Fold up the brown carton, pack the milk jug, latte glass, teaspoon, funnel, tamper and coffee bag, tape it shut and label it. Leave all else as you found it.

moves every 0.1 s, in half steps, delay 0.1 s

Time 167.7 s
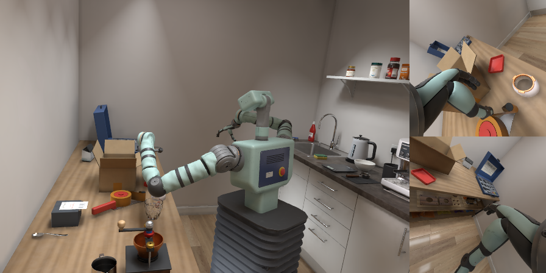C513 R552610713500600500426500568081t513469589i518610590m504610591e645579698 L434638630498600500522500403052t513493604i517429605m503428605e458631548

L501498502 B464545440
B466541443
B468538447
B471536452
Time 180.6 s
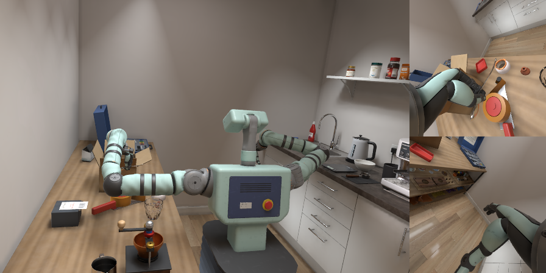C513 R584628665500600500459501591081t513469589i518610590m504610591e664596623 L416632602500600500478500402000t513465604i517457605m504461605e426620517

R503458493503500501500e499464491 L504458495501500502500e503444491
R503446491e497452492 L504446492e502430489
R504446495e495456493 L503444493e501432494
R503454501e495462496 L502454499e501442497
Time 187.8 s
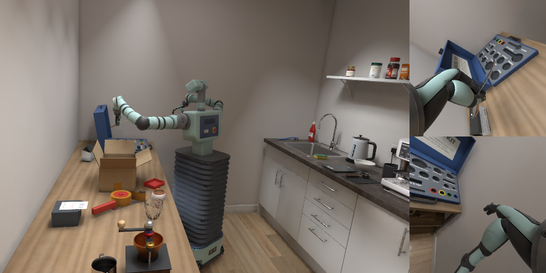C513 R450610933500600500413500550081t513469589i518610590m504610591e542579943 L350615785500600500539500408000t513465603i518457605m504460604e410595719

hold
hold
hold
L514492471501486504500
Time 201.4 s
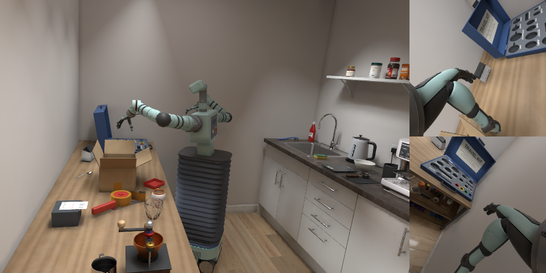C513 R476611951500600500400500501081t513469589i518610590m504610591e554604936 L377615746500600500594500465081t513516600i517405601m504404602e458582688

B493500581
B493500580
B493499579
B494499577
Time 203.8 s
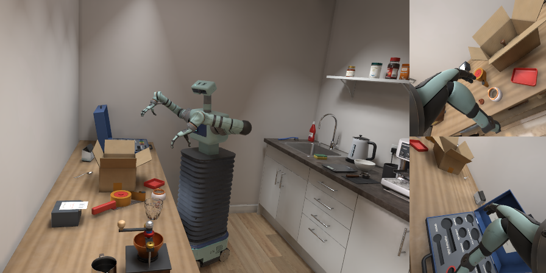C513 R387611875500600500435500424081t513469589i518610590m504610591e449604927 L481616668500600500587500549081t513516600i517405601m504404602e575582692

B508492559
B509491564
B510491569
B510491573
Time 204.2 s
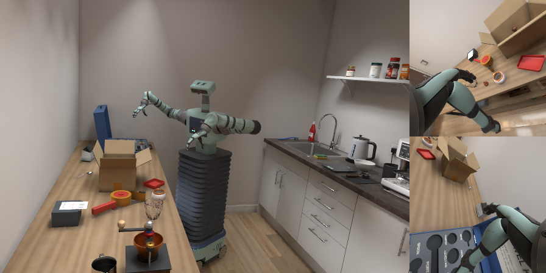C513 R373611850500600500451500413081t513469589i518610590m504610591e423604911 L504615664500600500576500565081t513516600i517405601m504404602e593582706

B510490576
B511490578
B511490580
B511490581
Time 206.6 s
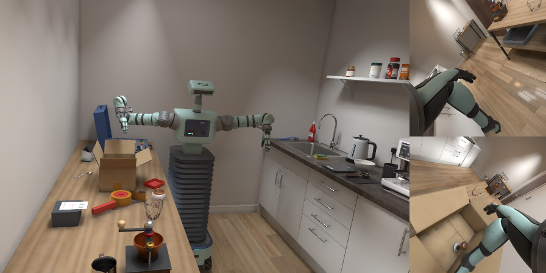C513 R381611710500600500541500409081t513469589i518610590m504610591e361604791 L609615706500600500493500600081t513516600i517405601m504404602e627582800

R421498537498490504500t500508507i500492507m500492507
R408502543496488505500t500511509i500489509m500488509
R407506542496488505500t500510507i500489508m500488508
R408512539496486505500t500507505i500488508m500487508
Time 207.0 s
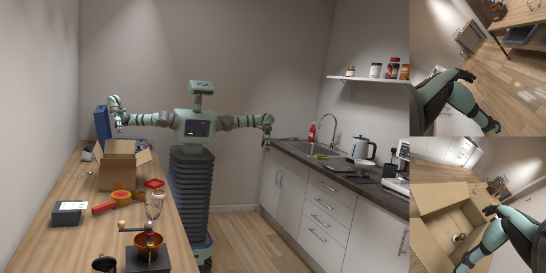C513 R367611715498600498547499412081t513475595i518603595m504603597e362607795 L609615706500600500493500600081t513516600i517405601m504404602e627582800

R411518537496484508500i500488507m500488506
R412526534496484508500t500504502i500487505m500488503e502520492
R415534532496484508500t500504502i500486503m500488501
R420546525496482508500t500507503i500490501m500488500
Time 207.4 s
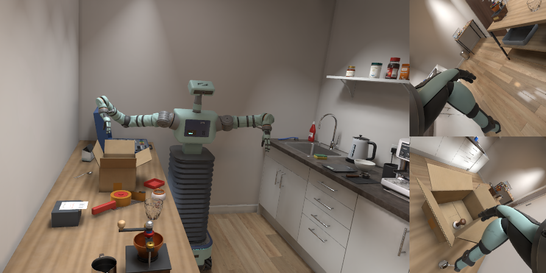C513 R345617724495600494558498419081t513484600i518586605m504586605e363612795 L609616706500600500493500600081t513516600i517405601m504404602e627582800

R426556519496482508500t500507503i500490500m500487500
R437566514494482509500t500510503i500496500m500495500
R448576506495480511500t500510502i500496500m500495500
R463584496495480511500t500509501i500496500
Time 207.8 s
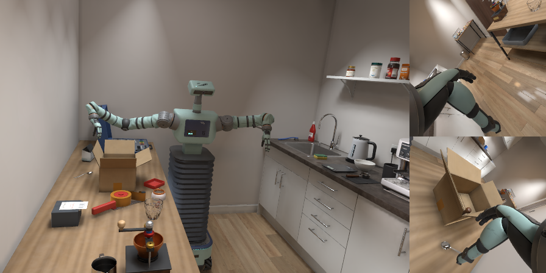C513 R329631727492599488569497428069t513493604i518575605m504574605e364618789 L609615706500600500493500600081t513516600i517405601m504404602e627582800

R476590490496482508500t500511500e513552455
R487592485496482508500t500504501m500498500
R496588481496484508500t501518500i500488499m500494499
R504580481496488505500t500503500i500499500m499500500
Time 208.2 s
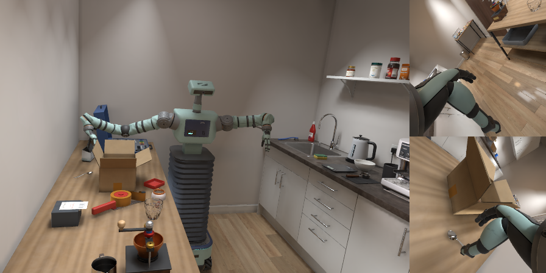C513 R324652723489598483579499439056t513503605i518571605m504571605e367629780 L609615706500600500493500600081t513516600i517405601m504404602e627582800

R508566483496490505500t500500499i500502500m500502500
R508544487498492504500t500496499i500506500
R504526492499496503500
R502510499
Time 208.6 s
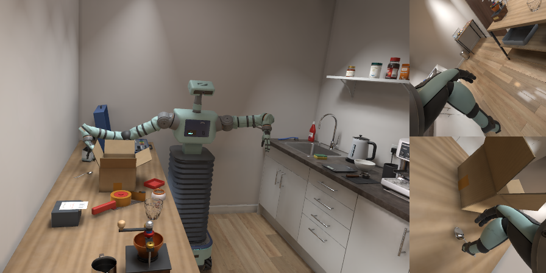C513 R325665719487597480583499445052t513507604i518571605m504571605e370635775 L609615706500600500493500600081t513516600i517405601m504404602e627582800

R501500502
hold
hold
R505520489e511514480
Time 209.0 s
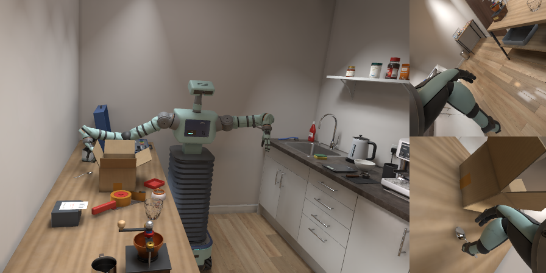C513 R325667719487597480583500445052t513507604i518572605m504572605e370635775 L609615706500600500493500600081t513516600i517405601m504404602e627582800

R507542475500502500500
R506548474
R506548481
R505540489498502501500
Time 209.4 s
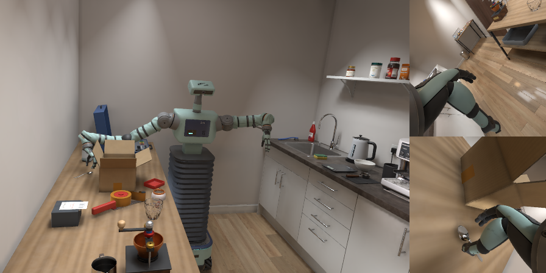C513 R327676714487597480583500444052t513507604i518572605m504572605e373639769 L609616706500600500493500600081t513516600i517405601m504404602e627582800

R504534495
R502528499
R501522502
R501510502
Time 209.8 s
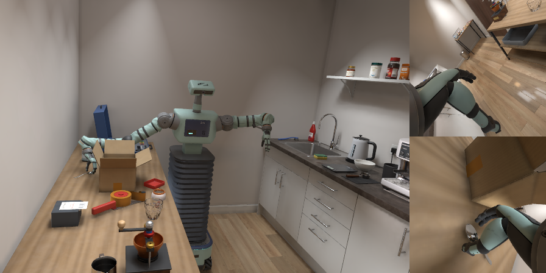C513 R327684713486597480583500444052t513507604i518572605m504572605e375641766 L609615706500600500493500600081t513516600i517405601m504404602e627582800

R501502502
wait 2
Rt500506500i500494500m500495500
hold
Rt500506500m500495500
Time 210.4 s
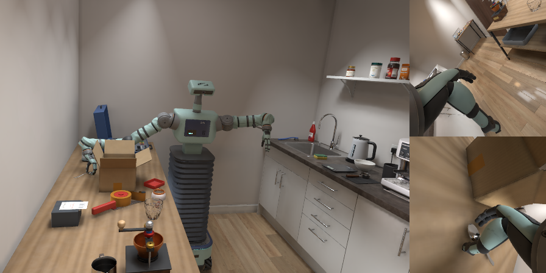C513 R327685713486597480583500444045t513511604i518568605m504568605e375641766 L609615706500600500493500600081t513516600i517405601m504404602e627582800

Rt500505500i500495500m500495500
Ri500495500m500496500
Rt499504500i500495500m500496500
Rt499504500i500495500m500496500
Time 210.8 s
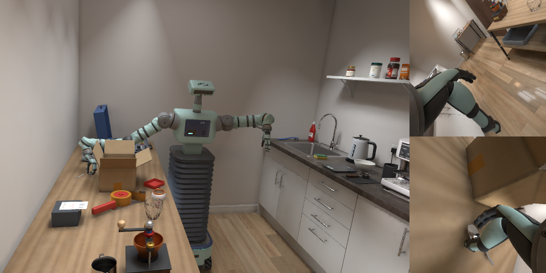C513 R327685713486597480583500444036t513515604i517564605m504563605e375641766 L609615706500600500493500600081t513516600i517405601m504404602e627582800

Ri500495500m500496500
Rt500504500i500495500m500496500
Rt500504500i500495500m500496500
Rt500504500i500495500m500496500
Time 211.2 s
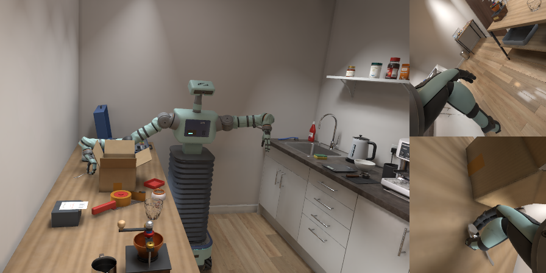C513 R327685713486597480583500444027t513519604i517560605m504558605e375641766 L609615706500600500493500600081t513516600i517405601m504404602e627582800

Rt500504500i500495500m500496500
Rt500499500i500494500m500501500
Rt500502500i500498500m499500500
Rt501507498i500496498m500498499
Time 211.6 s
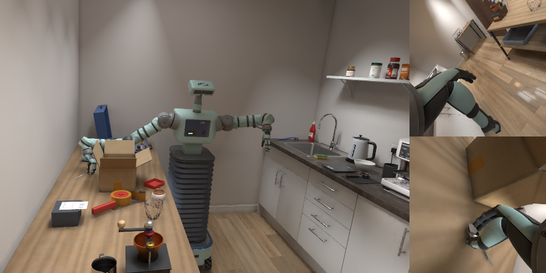C513 R328685713486597480583500444026t512519605i517557606m504558605e375641766 L609615706500600500493500600081t513516600i517405601m504404602e627582800

Rt501512497i500494498m500496499
Rt501512497i500493498
hold
R499490503t501509498i500492498m500496499
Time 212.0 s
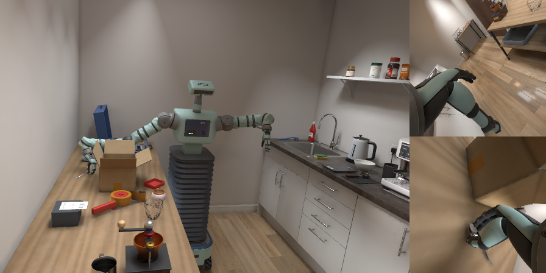C513 R327685713486597480583500444020t513524604i517556605m504557605e375641766 L609615706500600500493500600081t513516600i517405601m504404602e627582800

R498474501t500506499
R499462503i500497500m500498500
R501464504t499497502i500501502m500497501
Rt499497502i500501502
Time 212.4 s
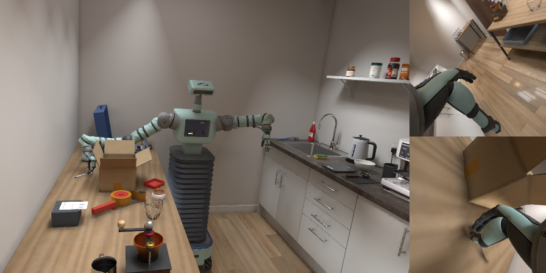C513 R327679713486597480583500444007t513532603i517550604m504552605e374640768 L609615706500600500493500600081t513516600i517405601m504404602e627582800

R501494504t499498502i500499501m500496501
Rt500502501i500496500m500495500
Rt500504500i500495500m500495500
Rt500505500i500495500m500495500
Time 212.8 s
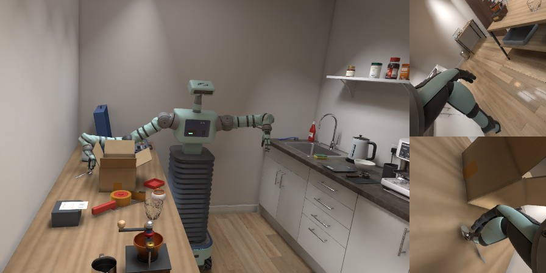C513 R327679713486597480583500444004t513531604i517547605m504547605e374640768 L609615706500600500493500600081t513516600i517405601m504404602e627582800

Rt500505500i500495500m500495500
R501492502t500504500i500496500m500496500
R499488503t500502499i500497499m500499499
R499486503t501507498i500494498m500497499
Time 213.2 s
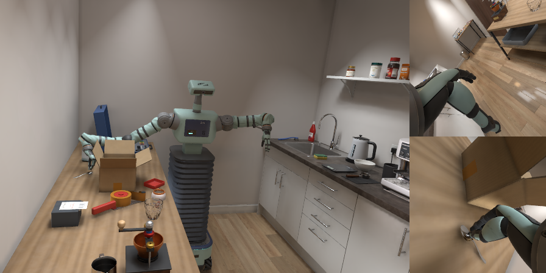C513 R327678713486597480583500444000t513534605i517544606m504543605e374640768 L609615706500600500493500600081t513516600i517405601m504404602e627582800

R501486504t501509497i500493497
R498472508t501504499i500496499m500498500
R496454515
R496462512
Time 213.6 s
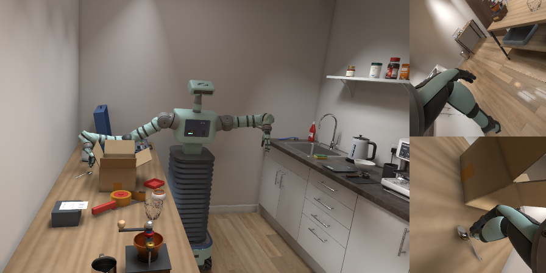C513 R326672715486597480583500444000t513535604i518543606m504542605e372638771 L609615706500600500493500600081t513516600i517405601m504404602e627582800

R500484507t500504499
hold
hold
Rt501504499
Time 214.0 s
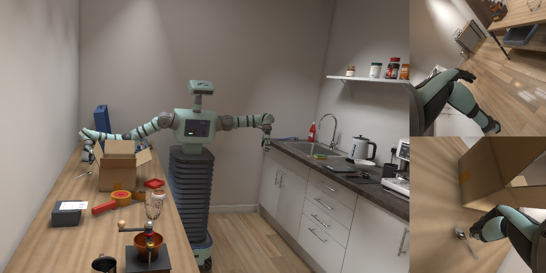C513 R326670715486597480583500444000t512535605i518542606m504541605e372637772 L609615706500600500493500600081t513516600i517405601m504404602e627582800

Ri500497499
R499496503
Ri500498499
Rt500503499
hold
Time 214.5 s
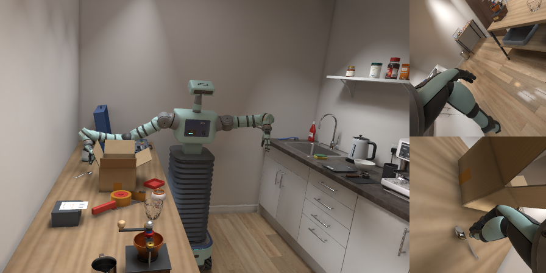C513 R326670715486597480583500444000t512534605i518541605m504541605e372637772 L609615706500600500493500600081t513516600i517405601m504404602e627582800

Ri499500500
hold
hold
Rt501504499i500499500
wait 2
Rt501504499
hold
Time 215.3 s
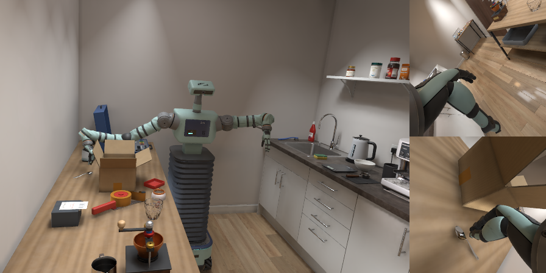C513 R326670715486597480583500444000t512535605i518543606m504541605e372637771 L609615706500600500493500600081t513516600i517405601m504404602e627582800

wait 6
Ri500497499
hold
hold
hold
hold
Rt501504499i499497499
hold
hold
hold
Rt500503499i500498499
hold
hold
Rt501504498i500497499
Rt501505499i499496499
Rt501505499
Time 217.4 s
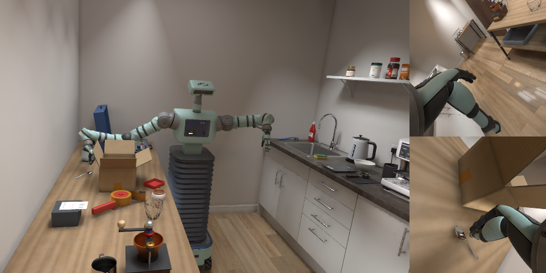C513 R326670715486597480583500444000t512535604i518543606m504541605e372637772 L609615706500600500493500600081t513516600i517405601m504404602e627582800

hold
Rt500503499i500498499
Rt500502499
hold
Rt501503499
Rt501504499
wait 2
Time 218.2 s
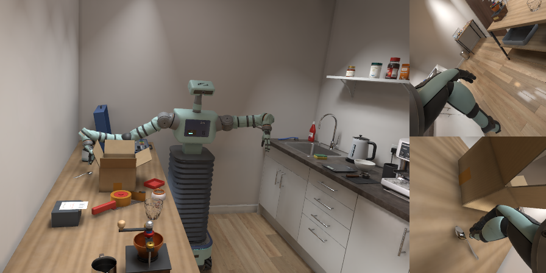C513 R326670715486597480583500444000t512534605i518541605m504541605e372637772 L609615706500600500493500600081t513516600i517405601m504404602e627582800

hold
hold
hold
hold
Rt501503499i501501500
hold
hold
Rt500503499
hold
hold
hold
hold
hold
hold
hold
hold
Ri500501500
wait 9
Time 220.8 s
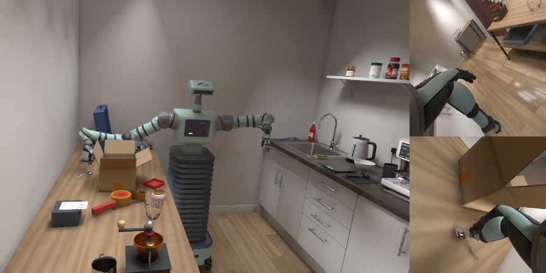C513 R326670715486597480583500444000t512534605i518541605m504541605e372637772 L609615706500600500493500600081t513516600i517405601m504404602e627582800

hold
hold
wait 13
R497502488505508497500m500500499
R491510477510518490500t501498500i500506502m500505501
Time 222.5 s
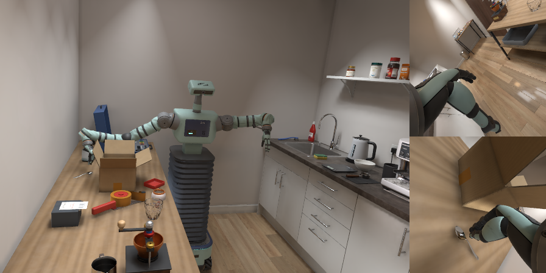C513 R326671714487597482581500442000t512534605i518541605m504541605e372637770 L609615706500600500493500600081t513516600i517405601m504404602e627582800

R489512474512522489500t500488500i501515502m500514501
R491512472512522489500t500481500i501521501m500516500
R491514477510518490500i500518499m500517499
R493516483508516494500i499512498
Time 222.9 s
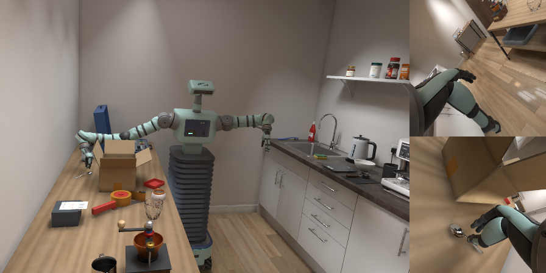C513 R324675708494600493571499430027t512519605i519558607m504557605e370631761 L609615706500600500493500600081t513516600i517405601m504404602e627582800

R496520491505510497500t501496499i499506498
R499524498i499501499
R500524500
R500522500
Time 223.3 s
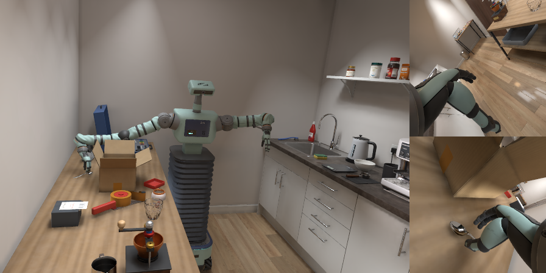C513 R323681707495600495568500426036t513515604i518563605m503563605e370629757 L609615706500600500493500600081t513516600i517405601m504404602e627582800

R501520502
R502516503
R501508502
R501500502
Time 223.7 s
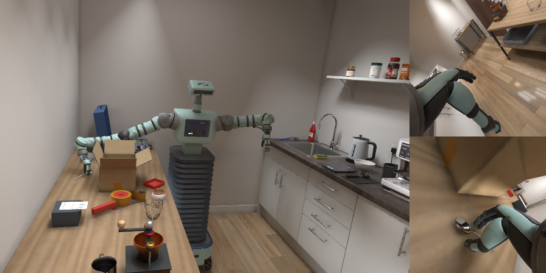C513 R323685707495600495568500426036t513515604i518563605m503563605e371629756 L609615706500600500493500600081t513516600i517405601m504404602e627582800

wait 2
Rt500503500i500498500m500498500
Rt500505500i500495500m500496500
Rm500496500
Rt500504500i500495500m500496500
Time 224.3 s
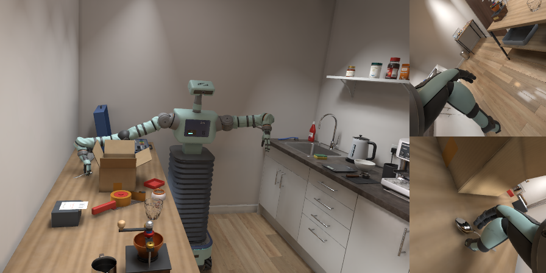C513 R323685707495600495568500426030t513518604i518560605m504561605e371629756 L609615706500600500493500600081t513516600i517405601m504404602e627582800

Rt500503500i500495500m500496500
Ri500495500m500496500
Rt500503500i500495500m500496500
Ri500495500m500496500
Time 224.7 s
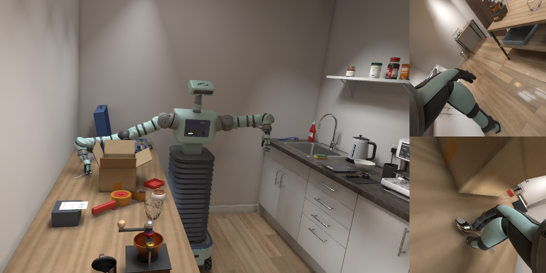C513 R323685707495600495568500426021t513521604i518554605m504556605e371629756 L609615706500600500493500600081t513516600i517405601m504404602e627582800

Rt500503500i500495500m500496500
Rt500503500i500495500m500496500
Rt500503500i500495500m500496500
Rt500504500i500495500m500496500
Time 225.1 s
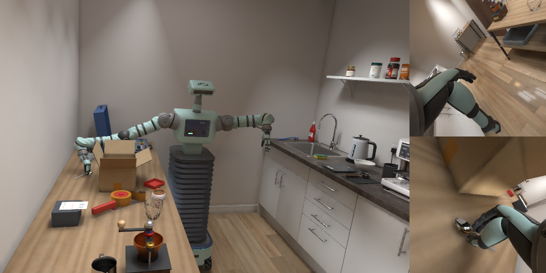C513 R323685707495600495568500426013t513525604i518549605m504551605e371629756 L609615706500600500493500600081t513516600i517405601m504404602e627582800

Ri500494500m500496500
Rt500504500m500496500
Rt500504500m500495500
Rt500504500m500495500
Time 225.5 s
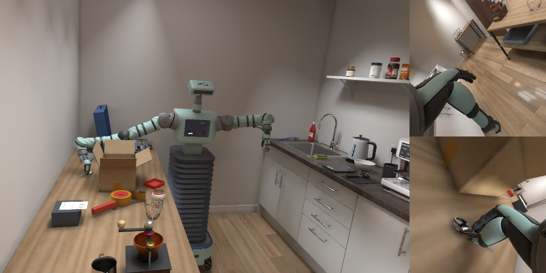C513 R323685707495600495568500426005t513528604i518544606m504547605e371629756 L609615706500600500493500600081t513516600i517405601m504404602e627582800

Rt500501500i500497499m500500499
Rt500504499i500494498m500500499
Rt500507497i499493497m500500499
hold
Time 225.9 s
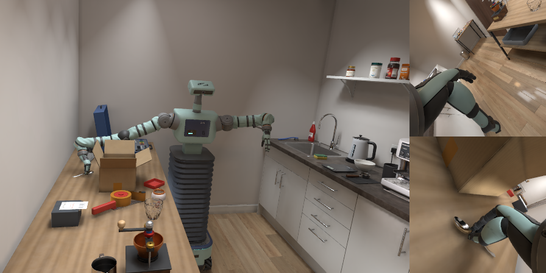C513 R323685707495600495568500426000t513530604i518541605m504545604e371629756 L609615706500600500493500600081t513516600i517405601m504404602e627582800

R501494502t501507498m500498499
R501486502i500495498
R499476503
R499468503t501496501i500503501m500498501
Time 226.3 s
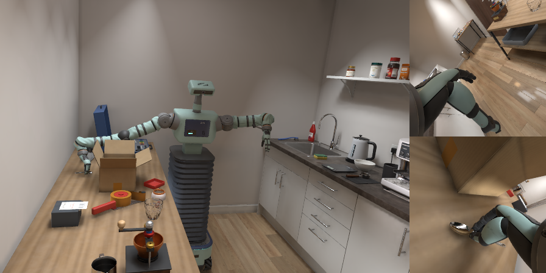C513 R323683707495600495568500427000t512533603i518539604m504543604e371629757 L609615706500600500493500600081t513516600i517405601m504404602e627582800

R501466504t501501500i499500500m500502501
R501464509502500499500t501503500i499499500m500501501
R499460513504500495500t501504499i500497499m500501500
R499458516507500493500
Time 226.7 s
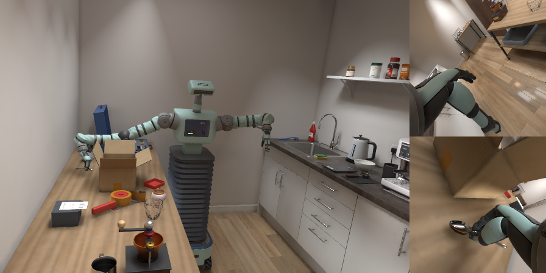C513 R323677707495600496568500427000t512532604i517541605m504544605e370630759 L609615706500600500493500600081t513516600i517405601m504404602e627582800

R499460516507500493500t501504499i500496499m500499500
R500472510
hold
hold
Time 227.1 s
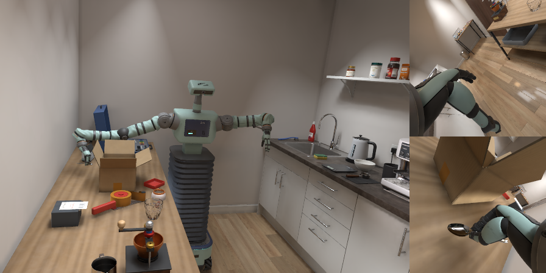C513 R323670710499600500568500426000t512533604i518540605m504543605e368626759 L609615706500600500493500600081t513516600i517405601m504404602e627582800

Rt501504499
R501494504m500499500
R500478510502506499500t501505499
R497460517505512497500i499496498
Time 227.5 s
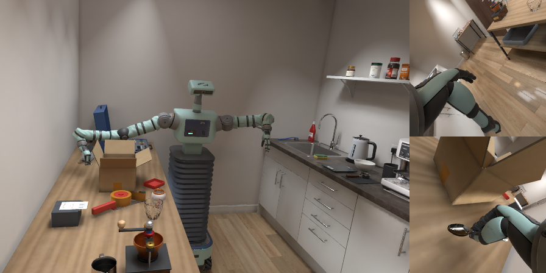C513 R323669711500600500567500426000t512533604i518541605m504543605e368626760 L609615706500600500493500600081t513516600i517405601m504404602e627582800

R494454519505514497500i499495498m500499499
R494452519506514498500t501505498
R495446521508516497500
R497442521508518494500t501506498
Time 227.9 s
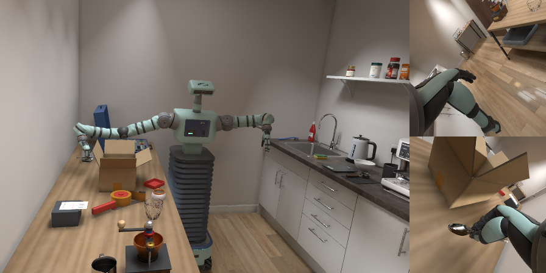C513 R321659714502600505559503419000t512534604i517541605m504542604e366623765 L609615706500600500493500600081t513516600i517405601m504404602e627582800

R499432520508522494500i500494498e490480524
R500424522510528493500t502507498m500499500e489476527
R505422518512530489500t502508497i499493497
R511420512512532489500t502509497m500498499
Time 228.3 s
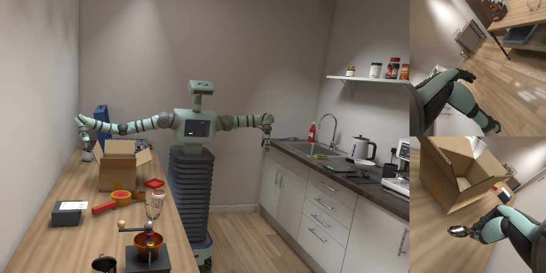C513 R321644719508599512542507410000t512534604i518540605m503542604e363617771 L609615706500600500493500600081t513516600i517405601m504404602e627582800

R516422506508534494500i498493497
R524426500503536498500i499493497m500498499
R533430495502536499500t503510497
R537436487503536501500
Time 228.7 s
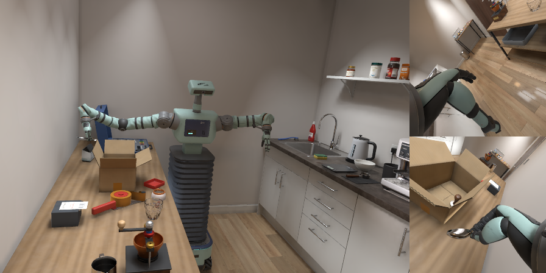C513 R326628719515598514517511402000t510534604i517539604m503541604e361611780 L609615706500600500493500600081t513516600i517405601m504404602e627582800

R545442477503536501500e499488520
R552450469500536500500
R554458463502534499500
R557464459503532501500
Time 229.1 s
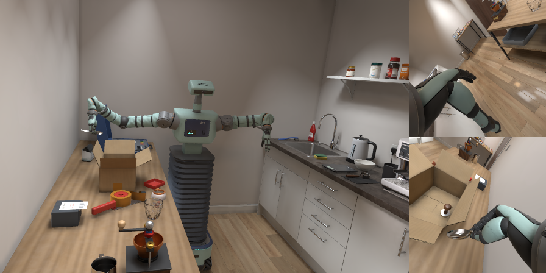C513 R336616713517598511489513401000t511534604i518538604m503541604e361608784 L609615706500600500493500600081t513516600i517405601m504404602e627582800

R560470457503530501500
R562476453502530499500
R561482451502528499500
R561486451502526499500
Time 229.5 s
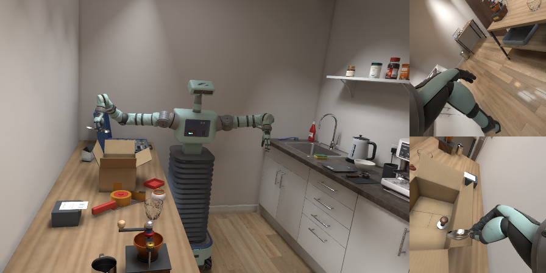C513 R350611702519598509467516407000t510534604i518538604m503541604e360600782 L609615706500600500493500600081t513516600i517405601m504404602e627582800

R560490449502524499500
R557492452502522499500
R554494455502518499500
R548496460502516499500
